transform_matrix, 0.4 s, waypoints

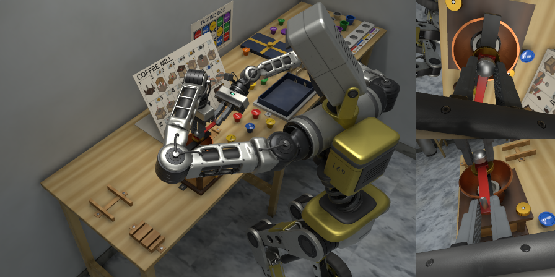R 364 206 190, -25 88 -41, 96 27 0, 14. L 339 299 207, -1 -1 -100, 98 19 -1, 23. Base. Camera -490 832 1140, 59 -41 -70, -57 -82 0
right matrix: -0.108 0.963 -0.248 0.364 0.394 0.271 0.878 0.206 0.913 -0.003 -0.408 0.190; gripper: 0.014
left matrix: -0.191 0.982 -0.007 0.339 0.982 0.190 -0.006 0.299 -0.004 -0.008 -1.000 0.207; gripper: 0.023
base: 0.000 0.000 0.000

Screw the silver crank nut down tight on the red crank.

right matrix: -0.109 0.962 -0.250 0.364 0.394 0.273 0.878 0.206 0.913 -0.003 -0.408 0.191; gripper: 0.012
left matrix: 0.696 0.718 -0.004 0.339 0.718 -0.696 -0.005 0.299 -0.006 0.000 -1.000 0.207; gripper: 0.000
